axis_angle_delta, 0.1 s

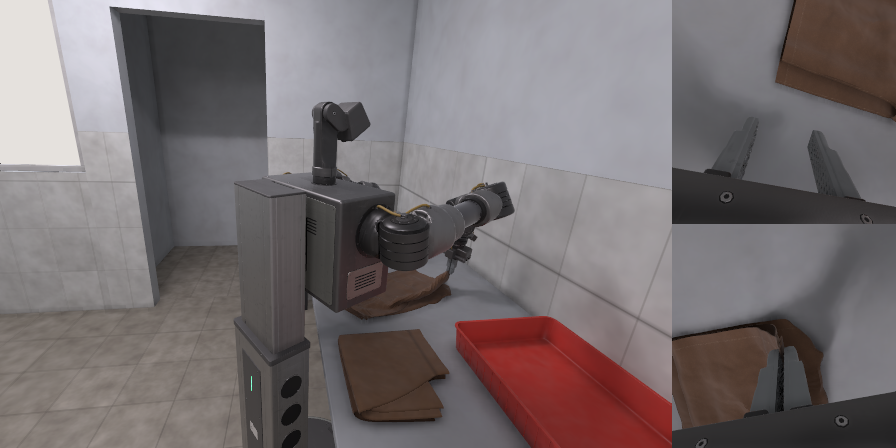R 652 -65 93, 13 14 -98, 4 -99 -13, 3. L 657 248 83, 2 -53 -85, -100 -3 0, 50. Base. Camera -460 -658 638, 62 73 -30, 77 -64 4

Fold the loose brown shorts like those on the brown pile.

right position: 0.0 0.2 0.4; rotation: 0.71 -0.70 0.02 0.1; gripper: 0.0
left position: 0.0 0.0 0.0
base: 0.0 0.0 0.0
